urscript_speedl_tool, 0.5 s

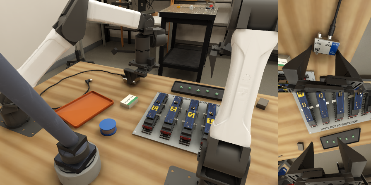R 279 275 516, -5 100 -2, -91 -4 41, 75. L -26 375 699, -1 100 -1, 56 1 83, 75. Camera 393, 0 54 84, 100 1 0

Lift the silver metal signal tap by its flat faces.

speedl(in_tool([0.000, 0.000, 0.000, 0.00, 0.00, 0.00]), a=5) # right
rq_move(119) # right
speedl(in_tool([0.000, 0.000, 0.003, 0.00, 0.00, 0.00]), a=5) # left
rq_move(69) # left
